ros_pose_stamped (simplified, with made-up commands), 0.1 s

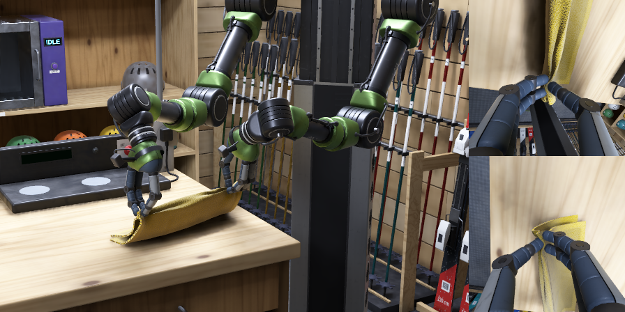R 740 -297 992, 10 -7 -99, -47 -88 2, 0, tips 0 -13 145, 12 2 147, -12 3 145. L 519 -151 991, -13 -28 -95, -47 -82 31, 0, tips 0 10 145, 12 -6 147, -12 -7 146. Camera 2268 364 1561, -93 -27 -26, -28 96 0
right_pose: {position: {x: 0.7395, y: -0.2972, z: 0.9917}, orientation: {x: 0.968, y: -0.243, z: 0.058, w: 0.023}}
right_gripper: {position: 0.0000}
right_thumb: {thumb_x: 0.0000, thumb_y: -0.0129, thumb_z: 0.1451}
right_index: {index_x: 0.0115, index_y: 0.0017, index_z: 0.1469}
right_middle: {middle_x: -0.0115, middle_y: 0.0025, middle_z: 0.1454}
left_pose: {position: {x: 0.5187, y: -0.1509, z: 0.9910}, orientation: {x: 0.955, y: -0.252, z: -0.025, w: 0.155}}
left_gripper: {position: 0.0000}
left_thumb: {thumb_x: 0.0000, thumb_y: 0.0101, thumb_z: 0.1446}
left_index: {index_x: 0.0115, index_y: -0.0062, index_z: 0.1467}
left_middle: {middle_x: -0.0115, middle_y: -0.0068, middle_z: 0.1459}

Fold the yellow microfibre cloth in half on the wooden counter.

right_pose: {position: {x: 0.7616, y: -0.2631, z: 0.9524}, orientation: {x: 0.969, y: -0.239, z: 0.064, w: 0.017}}
right_thumb: {thumb_x: 0.0000, thumb_y: 0.0115, thumb_z: 0.1321}
right_index: {index_x: 0.0115, index_y: -0.0187, index_z: 0.1355}
right_middle: {middle_x: -0.0115, middle_y: -0.0136, middle_z: 0.1365}
left_pose: {position: {x: 0.5404, y: -0.1160, z: 0.9518}, orientation: {x: 0.951, y: -0.249, z: -0.032, w: 0.183}}
left_thumb: {thumb_x: 0.0000, thumb_y: -0.0130, thumb_z: 0.1320}
left_index: {index_x: 0.0115, index_y: 0.0127, index_z: 0.1371}
left_middle: {middle_x: -0.0115, middle_y: 0.0108, middle_z: 0.1370}
